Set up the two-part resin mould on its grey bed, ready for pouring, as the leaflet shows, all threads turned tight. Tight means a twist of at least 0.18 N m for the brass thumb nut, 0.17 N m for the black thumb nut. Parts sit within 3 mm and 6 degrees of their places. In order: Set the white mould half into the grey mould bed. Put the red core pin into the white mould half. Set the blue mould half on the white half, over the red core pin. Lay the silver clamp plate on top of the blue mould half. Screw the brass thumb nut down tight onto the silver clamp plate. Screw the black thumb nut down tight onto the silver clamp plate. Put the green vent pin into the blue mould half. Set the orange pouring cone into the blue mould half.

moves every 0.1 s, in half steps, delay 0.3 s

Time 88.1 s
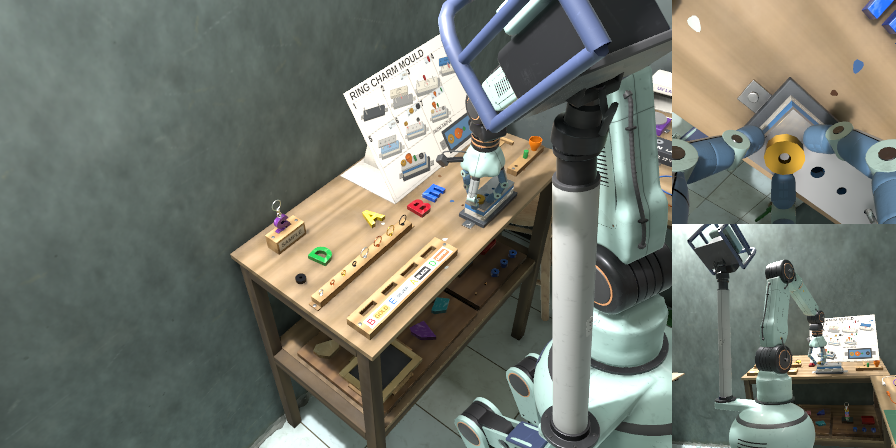C542 R562718497500600500542500591032t500476646i521512646m479512646e586597437

R500500498500386500500
R500500500500386500500
R500500500500388500500
R500500500500386500500
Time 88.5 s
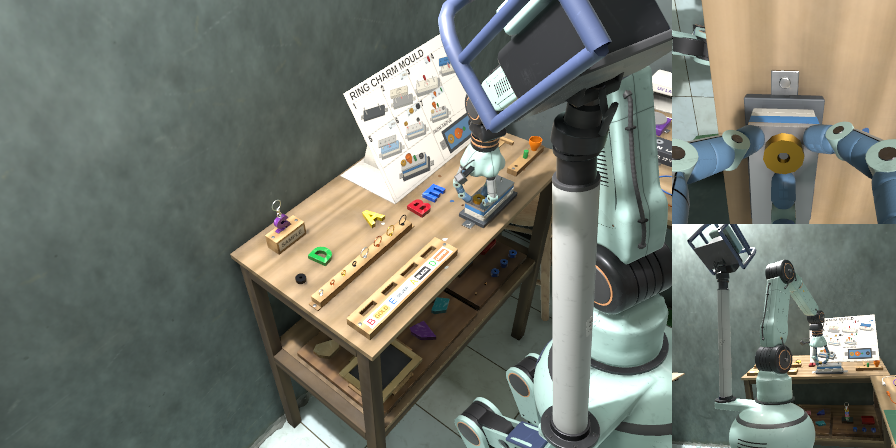C542 R562718498500600500458500591032t500476646i521512646m479512646e586597437

R500500500500386498500
R500500500500388498500
R500500500500386500500
R500500500500386500500
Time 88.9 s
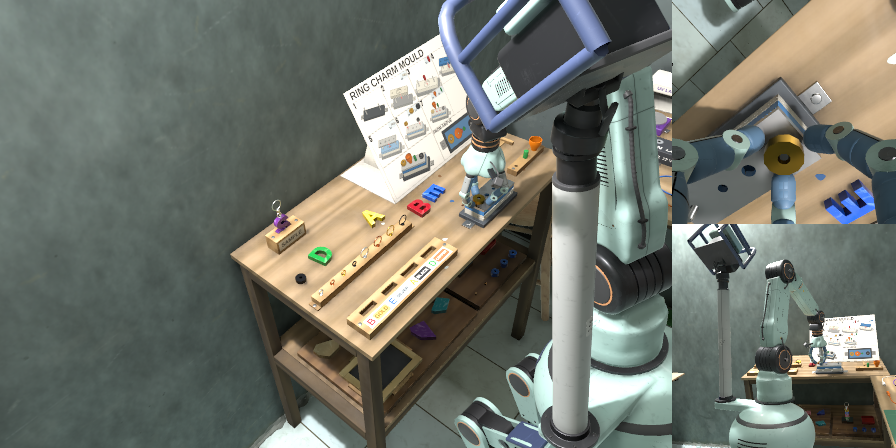C542 R562718497500600500404500528032t500476646i521512646m479512646e586597437

R500500500500388500500
R500500500500386500500
R500500500500386500500
R500500500500386500500
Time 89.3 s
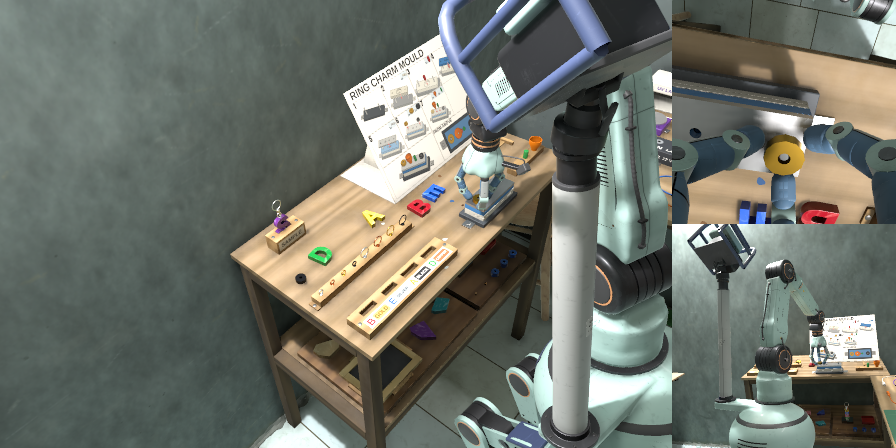C542 R562718497500600500416500446032t500476646i521512646m479512646e586597437

R500500500500394500500
R500500500500436500500
R500500500502478500500
hold
